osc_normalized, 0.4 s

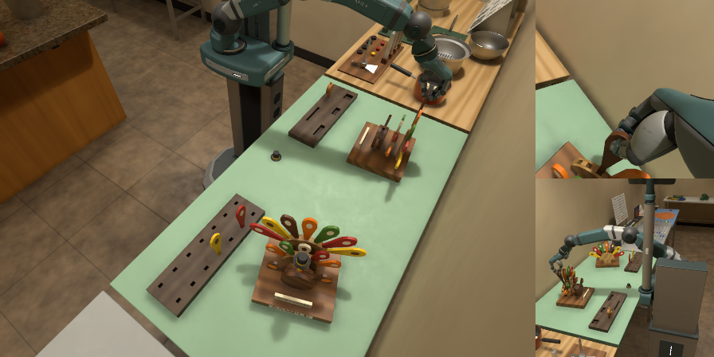R -44 749 251, 5 0 -100, -18 98 0, 2, tips 16 36 124, 21 54 125, 5 53 126. Base. Camera 967 781 920, -51 -33 -80, -56 83 1

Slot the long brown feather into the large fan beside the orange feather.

[0.007, 0.006, -0.037, 0.000, 0.000, 0.000, 1.00, 0.000, 0.000, 0.000, 0.000, 0.000, 0.000, 0.000, 0.000, 0.000, 0.000, 0.000, 0.000]
